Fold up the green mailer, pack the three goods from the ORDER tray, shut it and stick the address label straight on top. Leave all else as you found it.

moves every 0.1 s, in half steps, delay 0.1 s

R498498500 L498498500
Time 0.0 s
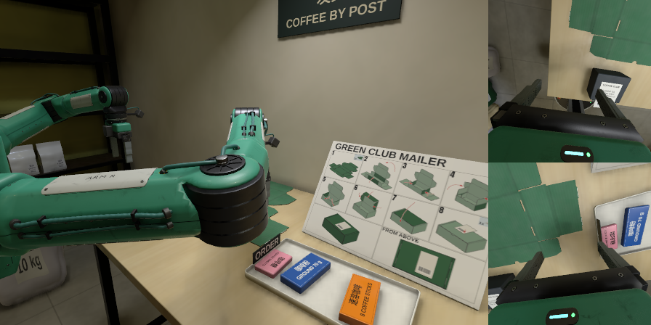C516 R503574427501600499572499430110e496532334 L391560484500600500571500429110e308517524

R498496500 L498496500
R498488498e501492504 L498488498e502492500
R498478498e499480504 L498478498e502480500
R498468498e501470504 L498468498e502470500
R496458499e501464504 L498460500e502464500
R498450500e501458506 L498452500e502460500
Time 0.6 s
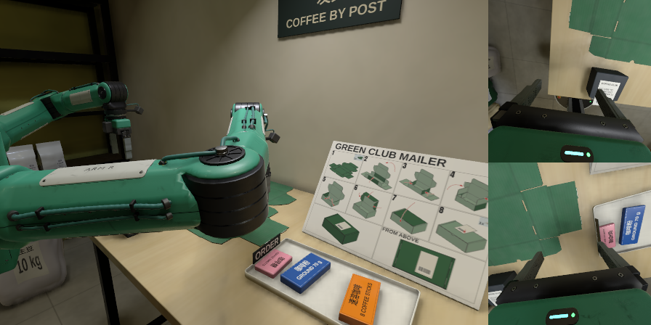C516 R503570426500600499572499430110e496528334 L391555484500600500571500429110e308513524

R498450500e501458506 L498450500e502460500
R498456500e501460504 L498456498e502460500
R498456500e501460504 L498456498e502460500
R498458498e501462504 L498460500e502462500
R498458498e501460504 L498458500e502462500
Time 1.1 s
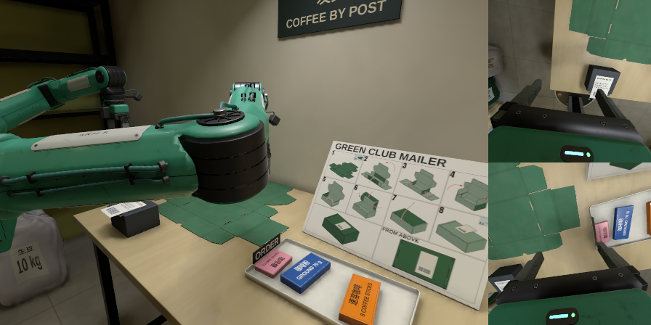C516 R503557427500600499572499430110e496517334 L391543484500600500571500429110e308501524

R498460500e501460504 L496460499e502462500
R498458500e501460504 L496458497e502462500
R496458499e501462504 L498460498e502462500
R496458499e501462504 L498458500e504462501
R498454500e501458504 L498456500e502460500
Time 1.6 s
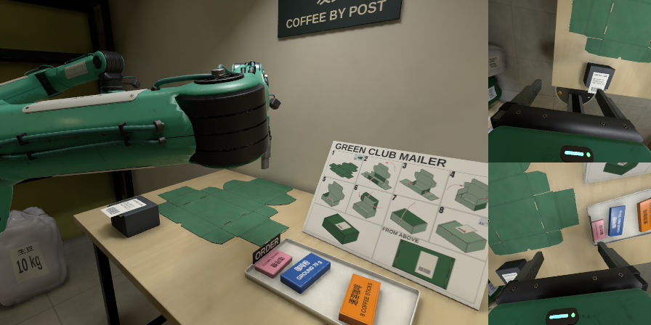C516 R503546427500600499572499430110e496506334 L391532484500600500571500429110e308490524

R498458498e501460504 L498458500e502460500
R498458498e501460504 L498458498e502460500
R498456500e501460504 L498458498e502462500
R498460500e501462506 L498460500e502464500
R498462500e501464504 L496462499e502464500
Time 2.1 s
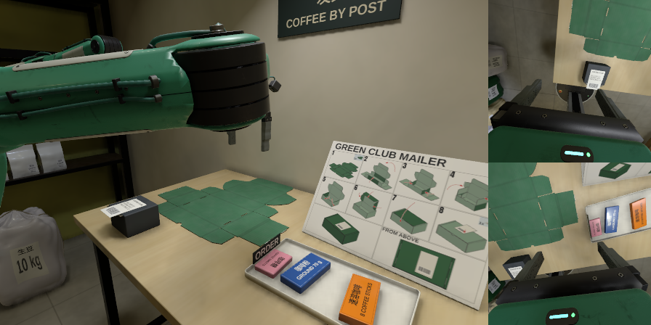C516 R503535427500600499572499430110e496494334 L391521484500600500571500429110e308479524

R498458498e501462504 L496458499e502462500
R498456498e501460504 L498456498e504460501
R496456499e501458504 L498458498e504460501
R496456499e501458506 L498456498e502458500
R498458500e501460504 L498460500e502462500
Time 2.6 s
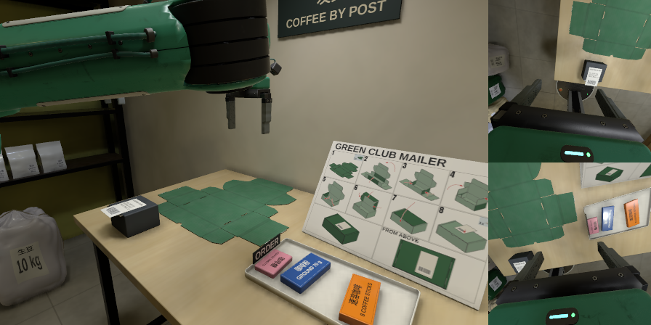C516 R503524426500600499572499430110e496484334 L391510484500600500571500429110e308468524

R498466498e501464504 L498466500e502466500
R498476500e501470504 L498476500e502472502
R498486500 L498486500
hold
hold
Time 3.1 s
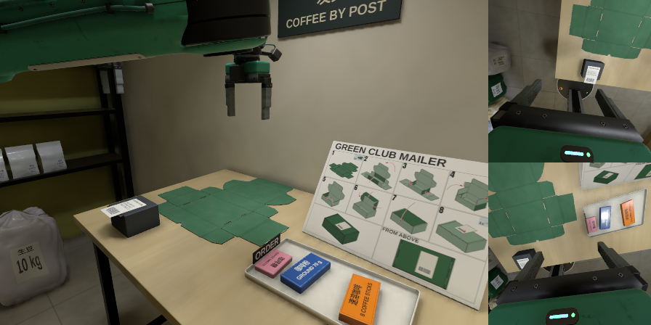C516 R503517427500600499572499430110e496475334 L391502484500600500571500429110e308459524

hold
hold
L496498497
B502499499
B509495496
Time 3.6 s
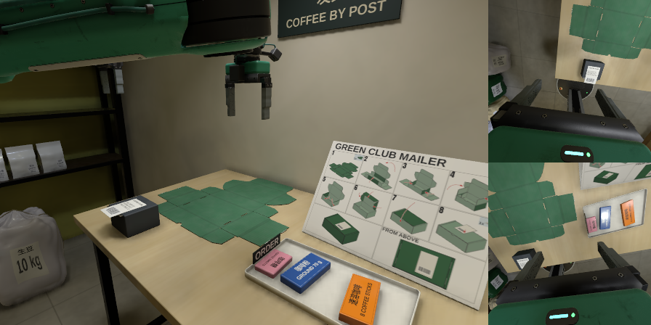C516 R503517427500600499572499430110e496475334 L391502484500600500571500429110e308460524

B518490492
B528484488
B536479485
B543475482
B547473480
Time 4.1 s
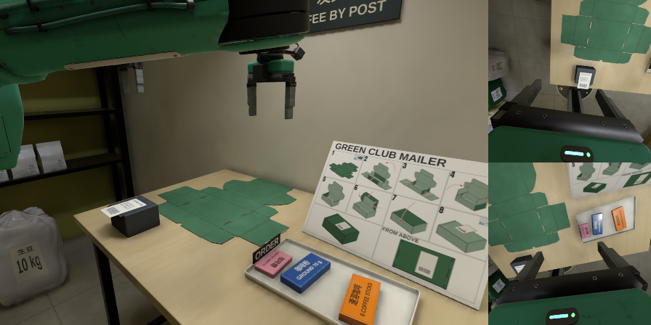C516 R521517424501600499569499428110e508475332 L411503487500600500568500427110e326460529

B550471478
B551470478
B549471479
B546473480
B542476481
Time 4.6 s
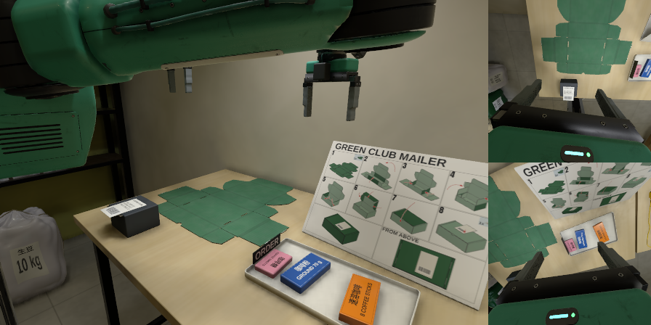C516 R555517417500600499563499422110e534475326 L451503488499600500562500421110e369460537

B536480484
B528484488
B519489492
B509495496
hold
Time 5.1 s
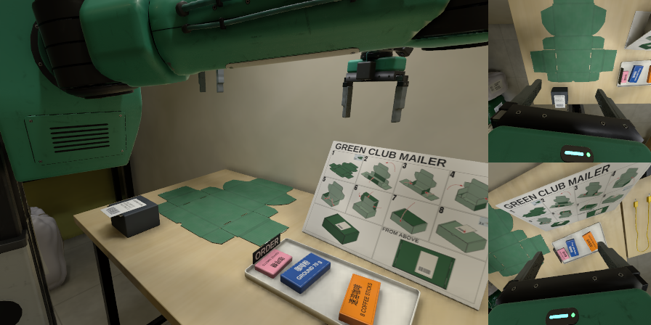C516 R575517411500600499559500419110e551475321 L474503487499600500558500418110e397460541

hold
hold
R502502500
hold
hold
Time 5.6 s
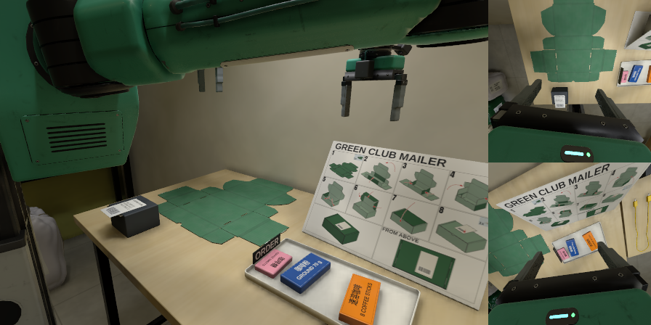C516 R573517411500600499559499419110e551475321 L473502487500600500558500418110e398460541

hold
hold
hold
R476524510500498500500 L482532511500498500500
R455554522500496500497 L465566524500496500497
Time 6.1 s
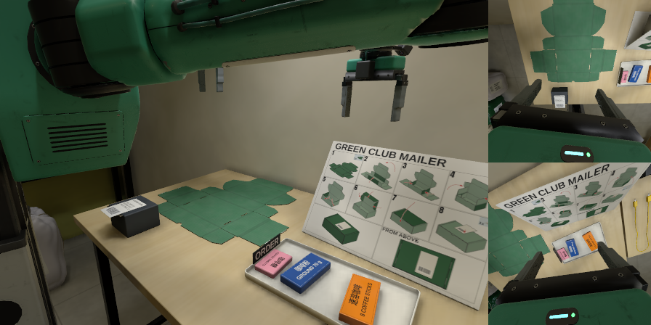C516 R573517411500600500559499419110e551475321 L473503487500600500558500418110e398460541

R437574531500494500500 L451590534500494500500
R429580534500494500500 L444598538500492500495
R427584533500494500500e507532528 L442604538500492500500e427550511
R427584533502492500496 L444604536500492498500
R427588533502492500500 L444604536500492498500
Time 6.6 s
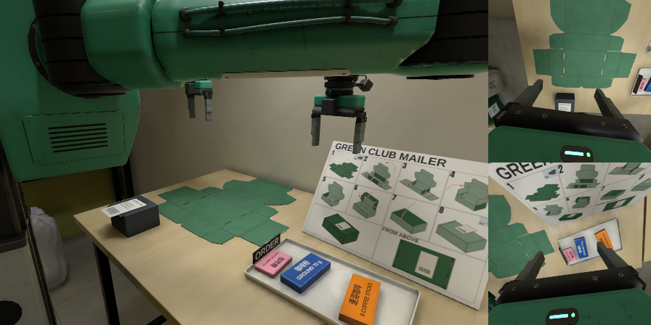C516 R556539420500600499564499423103e552483325 L460529497500600500563500422105e382473544

R427588533500494500500 L444602536500492500496
R429586534500494500500e504538545 L444604538500494500500
R429586534502492502496e501540549 L446604539500494500500
R427588533502492502500e498546553 L444604536500492500500
R429586532500494500500e496550556 L445602534502492500496
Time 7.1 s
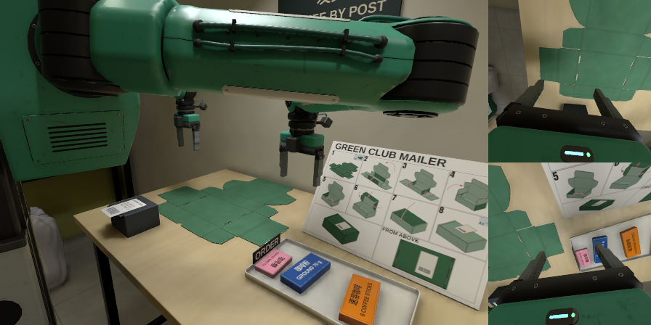C516 R536563430499600500569500427099e553493336 L445558507500600499568499427101e362485543

R429586532500494500500e493550558 L444602536502492498500
R431588532502492500497 L446602537500492498500
R438592529502494500500 L453604532500494500500
R451594521502496500500 L461604525500496500500
R473584511 L477592514e512520502
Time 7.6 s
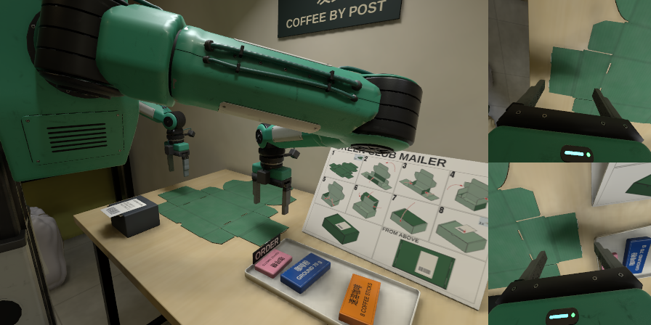C516 R518588438499600500573501431096e551508352 L431587517501600499573499431097e349492540

R491564502 L491570502e528520505
R499534496 L501536496e521510506
L499510496
R500498498
hold
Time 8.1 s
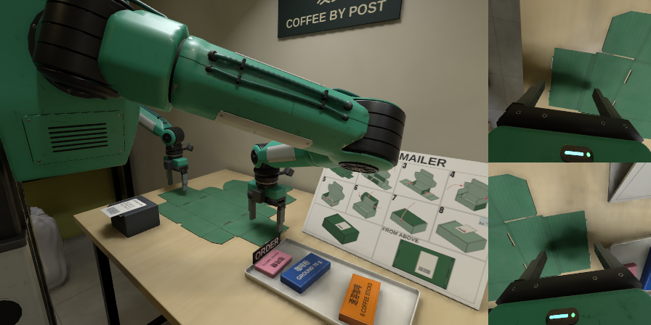C516 R516600439499600501573501432096e548516355 L429600518501600499573498432097e352496540

hold
hold
R501498496 L503496496
R499496494
R499496496 L501496496
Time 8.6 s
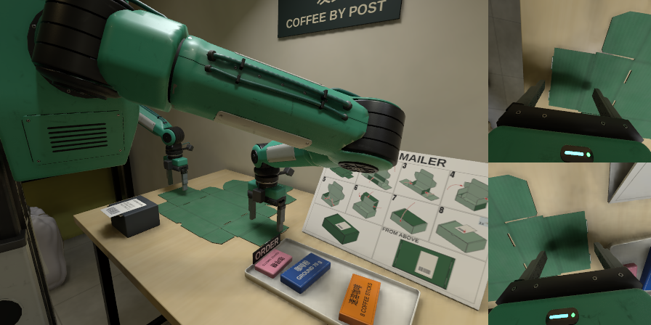C516 R516600439499600501573501432096e548516355 L429600518501600499573498432097e352496540

hold
hold
hold
R498516498 L499516496
R496534497 L499532496
R496536497e494514511 L499534496
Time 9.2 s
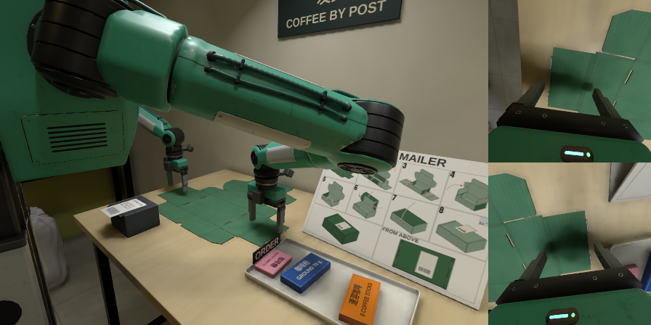C516 R516602439499600501573501432096e548517355 L429602518501600499573498432097e353496540

R498524498500500500496 L498524498502500500496
R500510498 L499512496
R501510496498500498496 L498508498502498500496
R501510496 L496510497500498502496
R501512496498500498496
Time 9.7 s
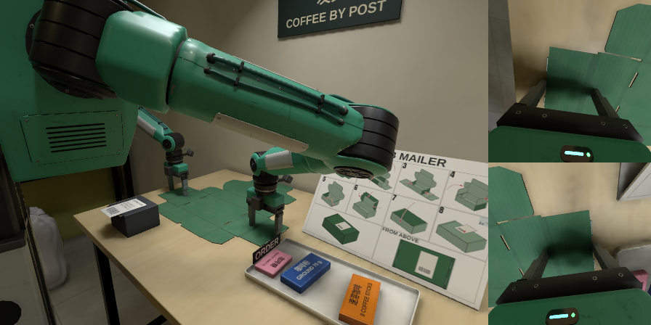C516 R515605440499600502573502432090e547519356 L430606517502600499573497432092e355498541

L498510498501500504496
R501512496496500497496 L498512498502500502496
hold
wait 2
R499512496496500497505 L498512498501500504505
R498512498495500495500 L499510496505500507500
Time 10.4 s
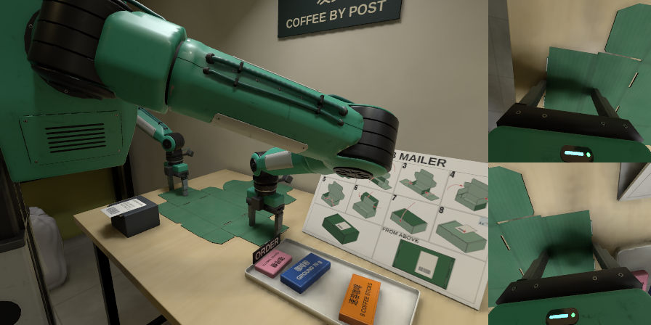C516 R515605440499600502573502432089e547519356 L430606517502600498573497432092e355499541

R498508498490500490500 L501506494510500510500
R496506499486500487500 L501504494514500515500
R496506499484500485500 L503504494512500514500
R496504499486500487500 L503504494512500514500
R496506499486500487500 L503504492512500514500
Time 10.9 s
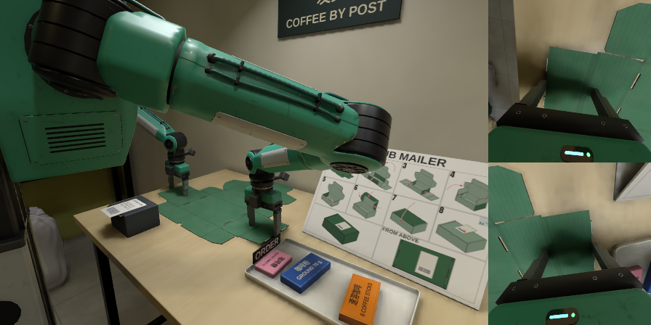C516 R515604440506600495573493432089e547518361 L430605517495600505573507432091e359499542

R496506499486500487500 L503504492512500514500
R496504499486500487500 L503502492512500512500
R496504499488500488500 L503502492512500512500
R496504499488500488500 L503502492512500512500
R496504499486500487500 L503502492510500512500
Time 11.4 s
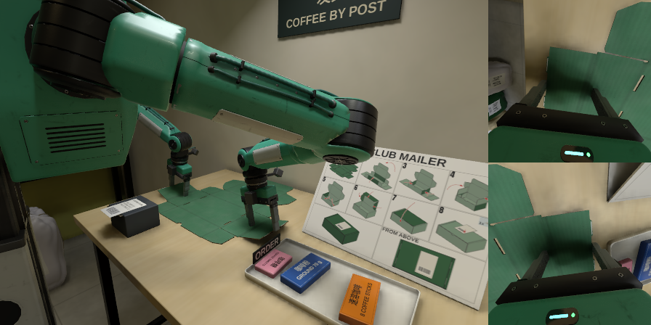C516 R515602440516598486572478434088e545517369 L430603517485598515572521434091e367501543

R496504501486500487505 L503502492510500512505e544508502
R496506501488500488500 L503504492510500512500e546506503
R496506501488500488500 L505504493510498514500
R496506501488500488500 L506504491510498514500
R496506501488500488505 L506504491510500512505
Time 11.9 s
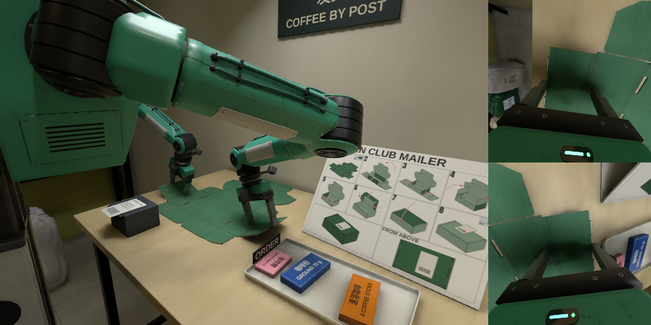C516 R514601441526593476568464436087e543516377 L431601516475594524569535436089e376502543

R496506501488500488500 L506504491510500510500
R496506501488500488500 L506504491510500510500
R496506501488500488505 L506504491510500512505
R496508501488500488500e481502535 L506504491508498512500
R496508501490500490500e481502535 L504506491508498510505
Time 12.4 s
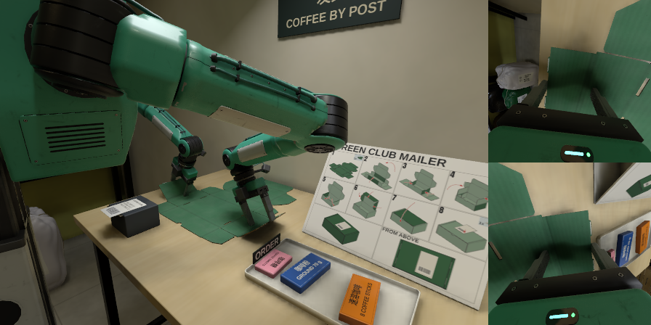C516 R513599441536587467564451441085e539516386 L431599516465587534564549441087e385504543

R496508501490500490505 L504506491508500510500
R496508499492500490500 L504506491507500507505
R498510500495500495505 L503508492
L501510494500500500505
hold
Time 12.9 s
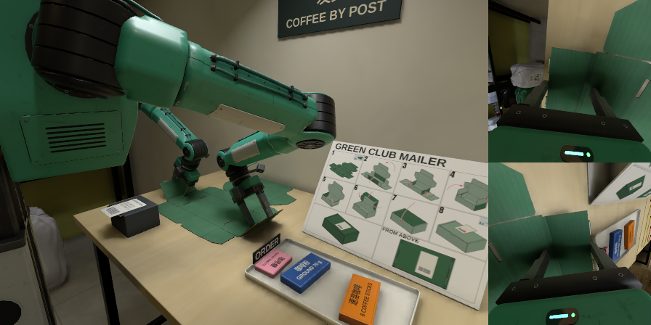C516 R513598442543581460559441445083e536515392 L432598515458581540560558445085e392506542

hold
hold
R505502493502500502517 L496500499494498497515
R508490489507500507500 L494488501491500492514
R508482499514500515500 L501484494483510483500
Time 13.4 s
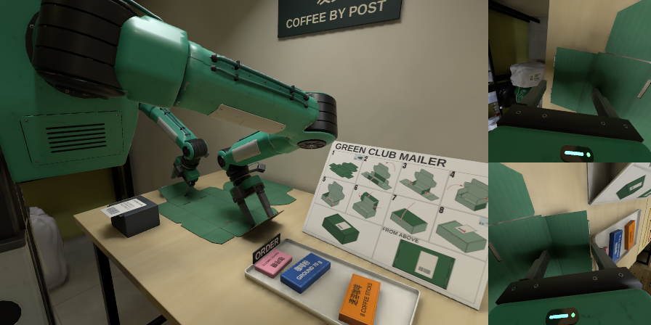C516 R513597441542582461560442444091e536515392 L431597516458582538560557444096e391505542

R500480520524500525500 L513484484474520475496
R498480553534500535500 L525486476469532470500e438474505
R496488585539500540495 L535492466467540467496e447476502
R507506603536500537500 L539496463467544467495e451484499
R519522607531500532500 L540500461469548470500e458488498
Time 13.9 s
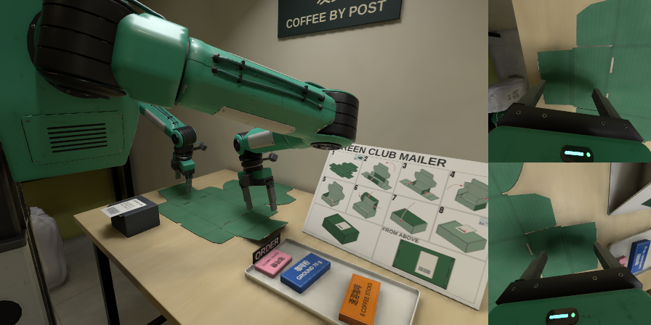C516 R514593455516598485572478434095e542513381 L438594510489597521552524418092e376499544

R519528593524500525500 L542502461473552473496
R515522570517500515500 L540504461476554475500
R510514536511500508500 L538510460486558479495
R504504511506500503497 L538516460493562482500
R500500498502500500497 L538522460499562486495e538508503
